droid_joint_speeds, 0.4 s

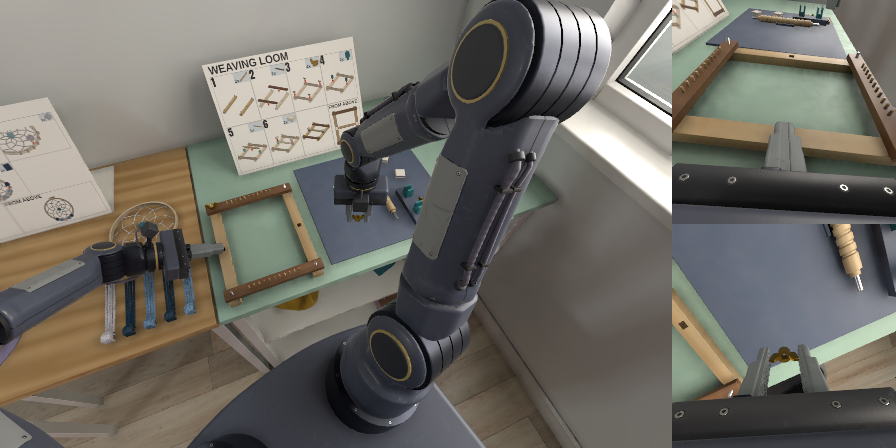R joints 0 15 -21 120 -21 40 32, 352 -331 98, 0 -1 -100, -59 -81 0, 29. L joints 21 72 29 79 20 51 60, 508 -21 31, -16 -90 -41, -98 18 -1, 0. Torso joints 481. Base. Head -35 56. Camera 28 -41 703, 46 -32 -83, -57 -82 0

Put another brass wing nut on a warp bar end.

[-0.40, 0.05, 0.33, 0.30, -0.24, -0.07, -0.18, 1.00, 0.00, 0.00, 0.00, 0.00, 0.00, 0.00, 0.00, 1.00, 0.000, 0.000, 0.000, 0.000, 0.00, 0.00]
